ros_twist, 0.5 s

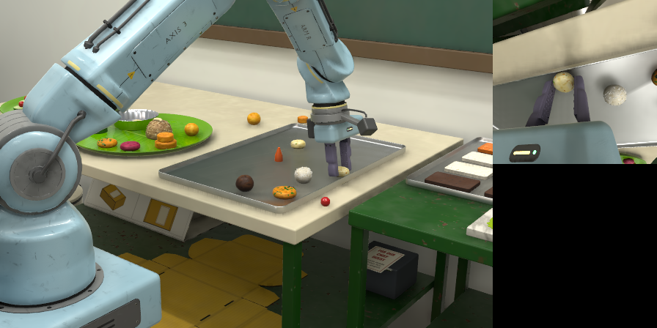R 611 -118 23, -1 -15 -99, -100 3 0, 31. Camera -417 -755 435, 73 60 -32, 63 -77 0

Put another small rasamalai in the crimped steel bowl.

twist: {linear: {x: 0.000, y: 0.000, z: 0.050}, angular: {x: 0.00, y: 0.00, z: 0.00}}
gripper: {position: 0.031}
